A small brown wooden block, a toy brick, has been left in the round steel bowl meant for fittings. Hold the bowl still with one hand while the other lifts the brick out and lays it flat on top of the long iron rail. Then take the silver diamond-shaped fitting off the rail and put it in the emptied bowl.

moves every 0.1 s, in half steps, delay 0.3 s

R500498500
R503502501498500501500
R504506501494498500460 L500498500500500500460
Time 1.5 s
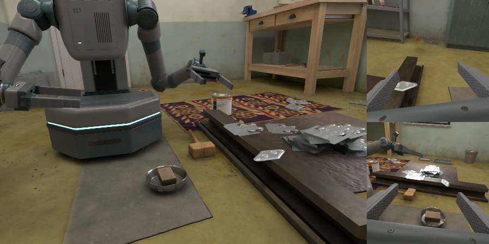C517 R415534429591518538537507408128e305542470 L529537490529520406408477467128e458548615

R517524501480496502460 L501498502500500500460
R532548500461492504460 L501498502500500500460
R551576501440484509460 L501498502500500500479
R568600502421476510460
R576616501412466513460
R582624501406456515464
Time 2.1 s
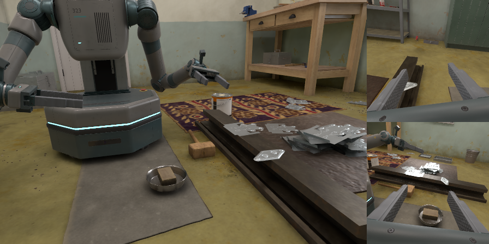C517 R417538429590522538539499408088e307542469 L529537490529520406408477467086e458548615

R582626499405446518500
R582626499407438519500
R582628499410430520500
R582628499410422522500
R582628499414416525500
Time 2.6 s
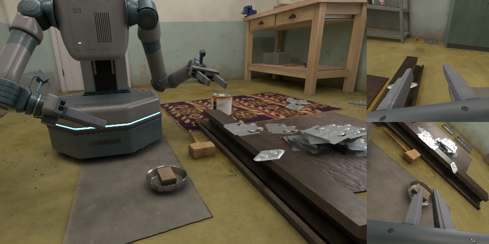C517 R432560429578551537560456434019e320541462 L529537490529520406408477467066e459548615

R582626499418410526500
R575616499427410527500
R566602498437416526500
R551578496452434521500 L498498501
R533550498467456515500
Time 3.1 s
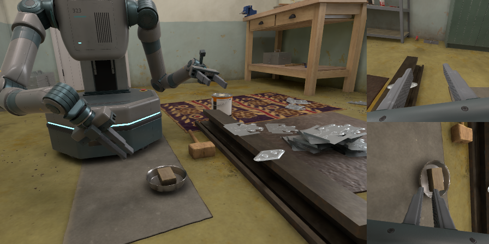C517 R449586430549581531584447506019e344533453 L529537490529520406408477467066e458548615

R518526498482474508500
hold
R504504499496496501500
hold
hold
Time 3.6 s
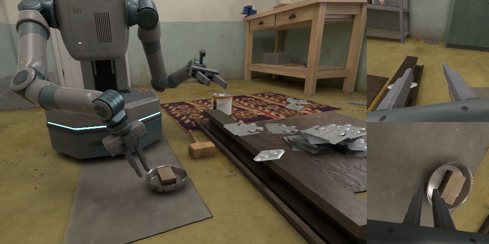C517 R459602429526595520577468556019e366526452 L529537490529520406408477467066e458548615

hold
hold
hold
R499496503
L498496501
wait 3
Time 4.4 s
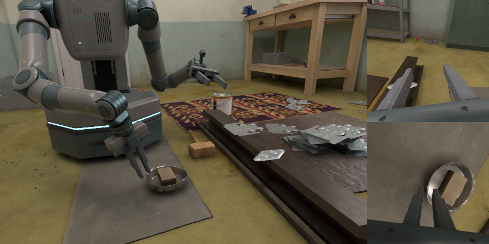C517 R460602429525595519576469557019e367526452 L529537490529520406408477467066e458548615

hold
L497494497496500501500
L492488488493502504500
L484478476486504509500e508504493
L476464464478506515500e515506489
L468450451469508522500e519508486
L463436443459510530500e522512478
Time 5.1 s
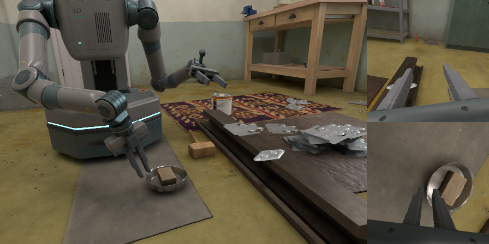C517 R459602430525595519576469557019e367526452 L529536489528519406408476468066e458548615

L457426436453512538500e528514474
L454418435447514546500e531514471
L457410436444514555500e535514466
L459408437441516565500e539516463
L467410441441516573500e544516459
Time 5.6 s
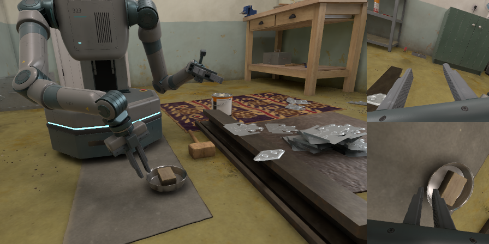C517 R459602430525595519576469557019e367526452 L523527480521503402413456480066e462550612

L476420443442516583500e546516454
L487436445447518592500e548514451
L495458443452518599500e548514447
L502484439458518606500e550514444
L504516434468516611500e550512444
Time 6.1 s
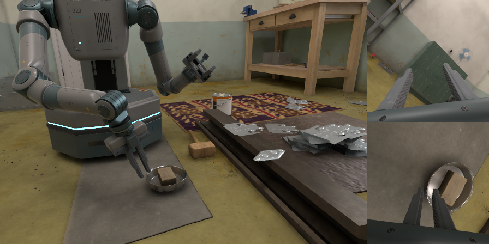C517 R459602430525595519576469557019e367526452 L515509467517472406441420513066e469553604

L502550426478516616500e553508443
L494584420491516618500e556504445
L481618414502514619500e559502441
L466646412512512618500e560500437
L451664417522508615500e558500431
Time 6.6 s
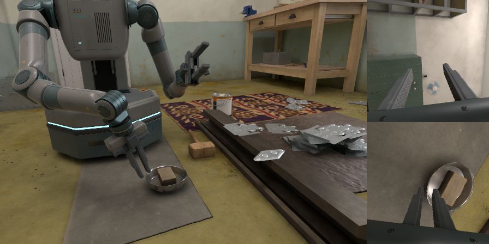C517 R459602430525595519576469557019e367526452 L515507455532463413510410541066e478556593

L437676428530504608500e557498427
L424682440538502601500e556496426
L413682458544500593500e554494424
L407676477549498583500e550492425
L405666497552496572500e547492429
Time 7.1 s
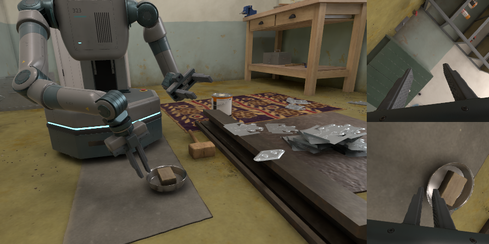C517 R459602429525595519576469557019e367526452 L509534438542500409575444535066e488557580

L407652517555494562500e543490432
L412638532554494552500e541488437
L420620544553494542500e536486442
L430604551551494534500e532486448
L442586554546494527500e527488454
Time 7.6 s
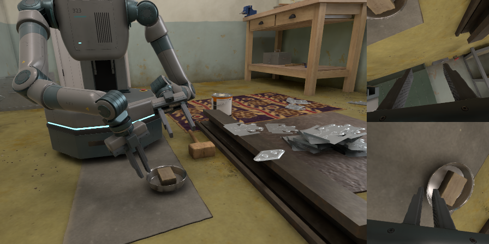C517 R459602430525595519576469557019e367526452 L491569433530549418595485526066e496556566

L454570554542494520500e523490461
L465554549534496514500e519490467
L473538540526496511500e515492474
L482526531519498509500e511494482
L491514518512498505500e507496487
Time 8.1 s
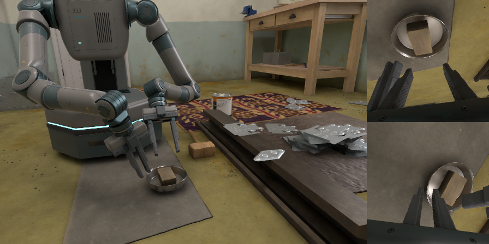C517 R459602429525595519576469557019e367526452 L478590442518578441596499528066e502554557

hold
hold
hold
hold
R505512503 L499500498
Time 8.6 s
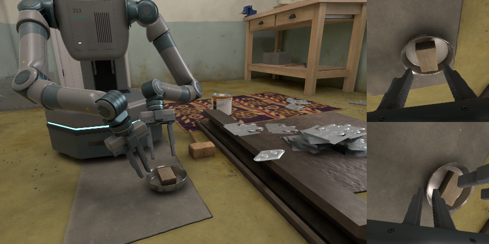C517 R459602430525595519576469557019e367526452 L474596448515586452595500530066e504553554

R510526505 L501506496
R515546508 L505526482
R516556510 L511546469
R514556510 L513558467
R511546509 L509558474
R508528506 L505554484500500500500
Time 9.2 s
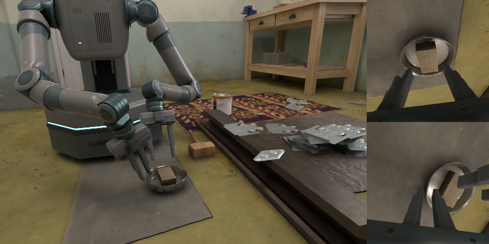C517 R461606430525595519576469557019e369527454 L474598447515586452595500530066e504553553

R505514503498500501481 L501550491
L501540497
L500526500
hold
hold
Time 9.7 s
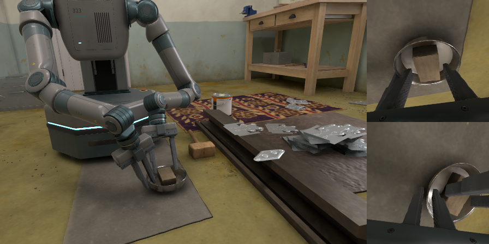C517 R463614432525595519576469557017e374528458 L476609442515587452595500530066e501555551

hold
L500500500500500500460
L500500500500500500460
L500498500500500500460
hold
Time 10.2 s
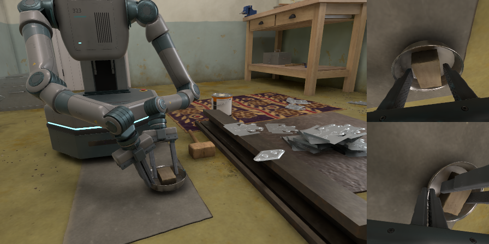C517 R463614432525595519576468557003e374528458 L476613442515587452595500530066e500555552

hold
L500498500
L500498500500500500490
L500498500500500500490
L500498500500500500490
hold
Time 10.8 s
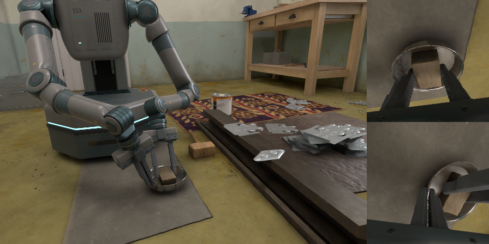C517 R463614432525595519576468557003e374528458 L476613442515587452595500530053e500555552

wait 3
L500490500
L500478500
L501450502
L504422505
L516404510
L536402514e549472497
L567416506499502498500e567460500
L595436495
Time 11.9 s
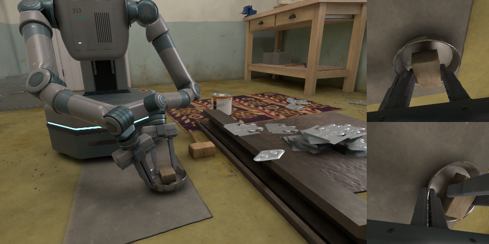C517 R463614432525595519576468557003e374528458 L476607442515587452595500530052e501554551

R500502500 L616456482
L628468472500502500500
L635476468
L638480465
L640480466497502499500
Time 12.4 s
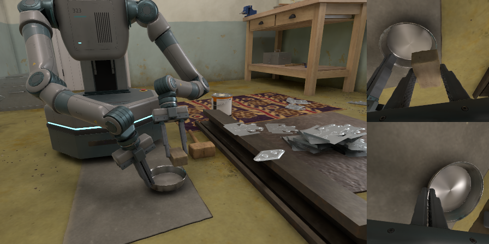C517 R463614432525595519576468557003e374528458 L490592443515587452596500529052e513547551

L640480464497502499500
L638480467
L638480465500502500500
L640480464
L640480464499502498500
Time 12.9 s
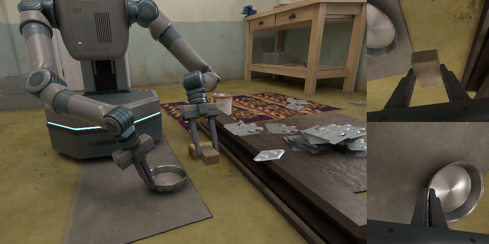C517 R463614432525595520576468557003e374528458 L517588436514587452596500528052e527536551

L638480467
L638480467
L638480467499502498500
L638480465
L638482465
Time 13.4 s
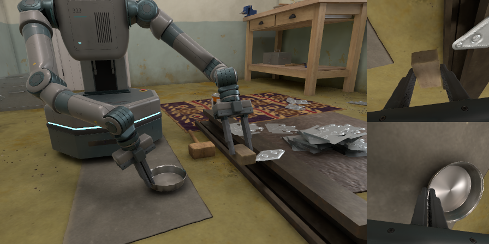C517 R463614432525595520576468557003e374528458 L544586429513587452597500526052e535527546

L634486466
L621498470497502499500
L603510476
L572516483
L543514489
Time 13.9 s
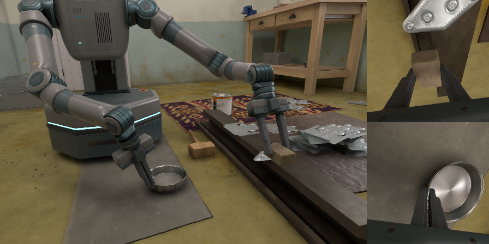C517 R463614432525595520576468557003e374528458 L572583422512587452597500525052e539519535

L522508495
L508502498
hold
hold
hold
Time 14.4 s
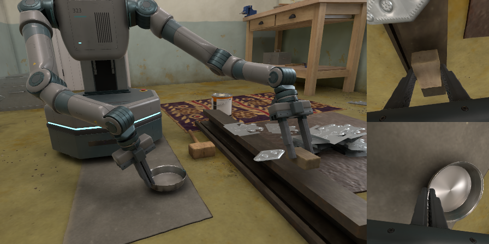C517 R463614432525595520576468557003e374528458 L586586418512586451597500524052e538516525

L498504501
L500512500
L500524500
L500532500
L500532500500500500500
L501526502
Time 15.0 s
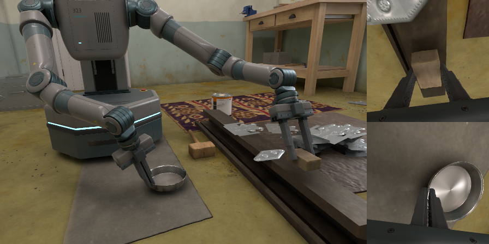C517 R463614432525595520576468557003e374528458 L587587418512586451597500524052e537517524

L498516501
L498508501500500500523
hold
L500502500
hold
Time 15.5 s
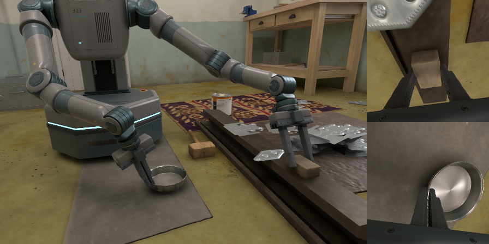C517 R463614432525595520576468557003e374528458 L587593418512586451597500524052e535518522

hold
hold
R498500501498500501517 L499486503
L498474507
R497496499 L496454514
R499484498 L493438519502500499467
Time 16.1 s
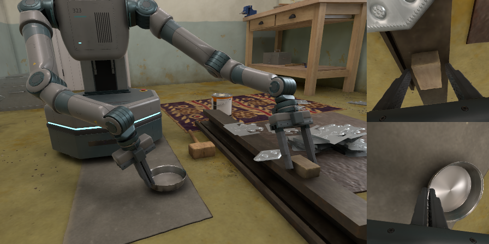C517 R463614432525595520576468557003e374528458 L587594418512587451597500524075e535519522

R494460494 L490438522504504499500
R488434489e469484470 L488448521507510496500
R481416481 L481470521515518493500
R478408471500500500540 L476486518522524491500
R475410453500500500540 L474496517526530490500
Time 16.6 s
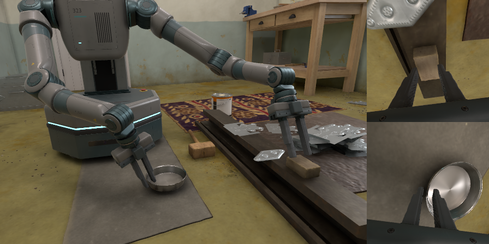C517 R462612431525595519576469557020e373528457 L586585421512587452597499523042e538517527

R473418435500500500540 L470502518530534488500
R471430423500498500526 L471504520531534486500
R473440422 L469506520531534486500
R478456438 L469504520531534486500
R485470459 L468506519531536486500
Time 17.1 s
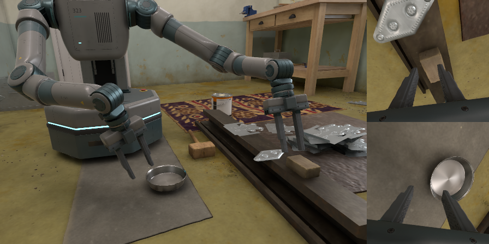C517 R458595423525595518576469557076e366523449 L581583424510593464599491504042e540513527

R491484478 L470504518531536486500
L468506518532536488500
R499496496 L470504518532534488500
L469506520531534486500
L471504520531534486500
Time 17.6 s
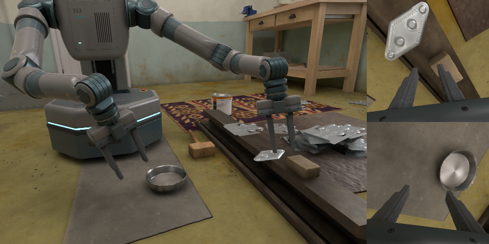C517 R454588413525595519575469558079e366516444 L575585428513597482596483478042e539511521

L469506520531536486500
L468504519531536486500
L468506519531536486500
L470506518531534486500
L470504518531534486500
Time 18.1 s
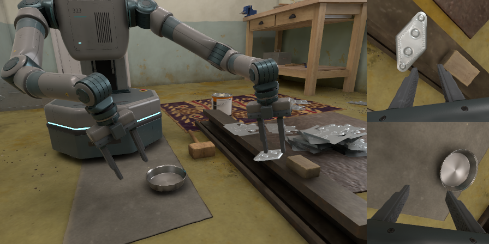C517 R454588412524595519575469558079e366516444 L569586432520598499585482451042e538510516

L468504519531534486500
L468506519531534486500
L471504520531534486500
L471506520531534486500
L472504517528532489500
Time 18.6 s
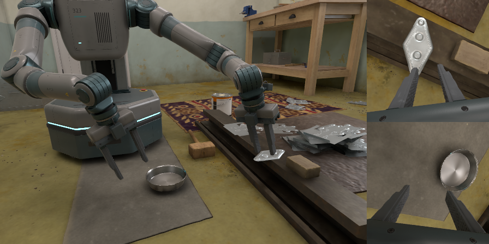C517 R454588412524595519575469558079e366516444 L563588435531594513569487429042e535511510

L475504514524528490500
L483502512518520492500
L488500508511512494500
hold
hold
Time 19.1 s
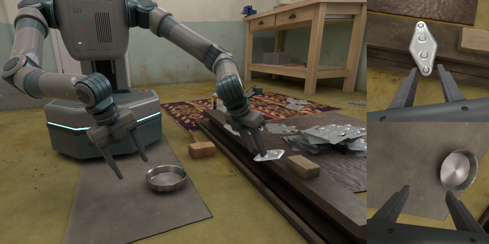C517 R454588412524595519575469558079e366516444 L557590439543587523551497414042e531512507

L498498501502502499500
hold
hold
hold
L503504501
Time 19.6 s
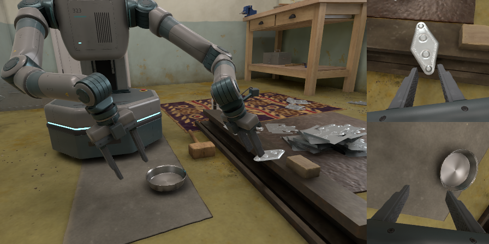C517 R454588412524595519575469558079e366516444 L556590439545586524548500412042e531513506

L505512503
L511526507
L515536508
L513540507
L508538506
L503534503
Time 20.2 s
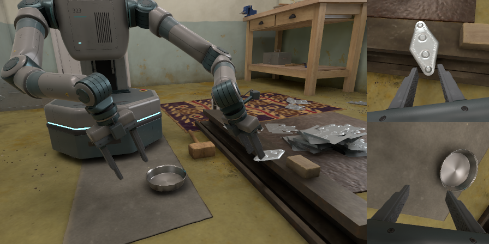C517 R454588412524595519575469558079e366516444 L557593440545586525548500412042e530513506

L501530502
L500522500
L500512500
L500504500
hold
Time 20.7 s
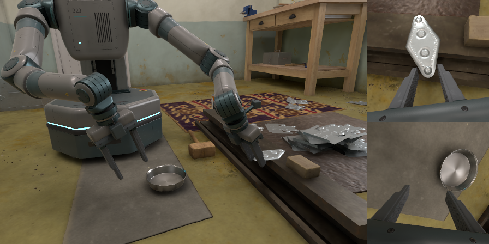C517 R454588412524595519575469558079e366516444 L559600441545586525547500412042e528516505

hold
L500498500500498500492
hold
hold
L500498500500500500492
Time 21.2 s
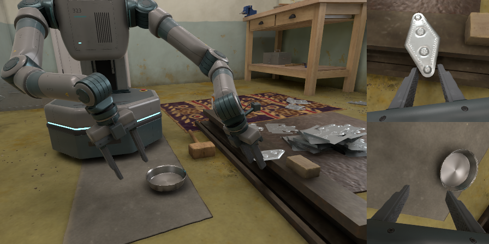C517 R454588412524595519575469558079e366516444 L559602441545586525547500412042e527517505

hold
hold
hold
L500496500500500500492
hold
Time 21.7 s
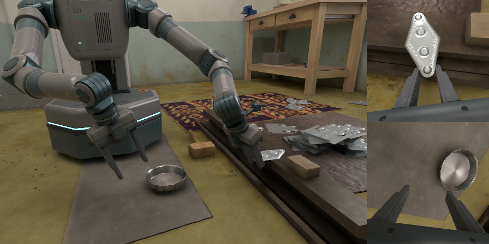C517 R454588412524595519575469558079e366516444 L559602441545586525548500412032e526517504

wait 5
L501492502
L501486502
L501474502
L500464500
L500464500
L498472501
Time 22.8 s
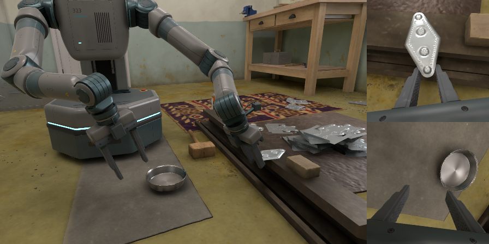C517 R454588412524595519575469558079e366516444 L559601441545586525548500412031e527517505

L498482501
hold
hold
hold
hold
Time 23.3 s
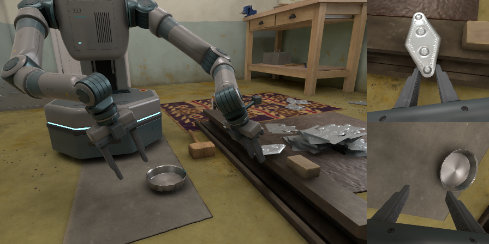C517 R454588412524595519575469558079e366516444 L559596441545586525548500412031e529515506

L496490501500502500500
L486482502500504500500e509492508
L464478505499512503500e516492518
L438478509499518504500
L407484513500528506500
L385490515501534508500
